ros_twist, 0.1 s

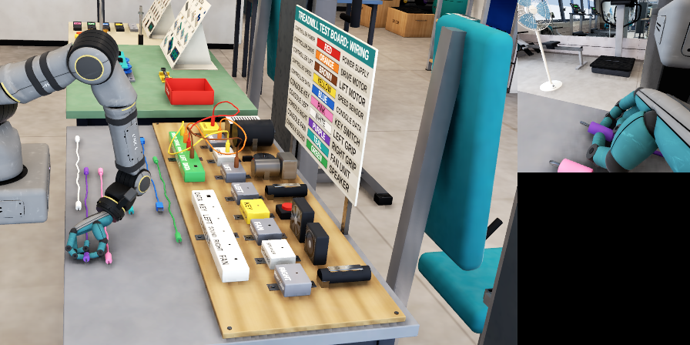R 251 -160 800, -2 -71 -71, -100 3 0, 1, tips 15 28 90, 15 47 91, 6 37 57. Base. Camera 237 -1442 1542, 26 89 -38, 96 -25 7

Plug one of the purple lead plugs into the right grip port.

twist: {linear: {x: 0.002, y: 0.001, z: 0.039}, angular: {x: 0.00, y: 0.00, z: 0.00}}
gripper: {position: 0.000}
thumb: {thumb_x: 0.000, thumb_y: 0.000, thumb_z: 0.000}
index: {index_x: 0.000, index_y: 0.000, index_z: 0.000}
middle: {middle_x: 0.000, middle_y: 0.000, middle_z: 0.000}
cmd_vel: {linear: {x: 0.000, y: 0.000}, angular: {z: 0.00}}
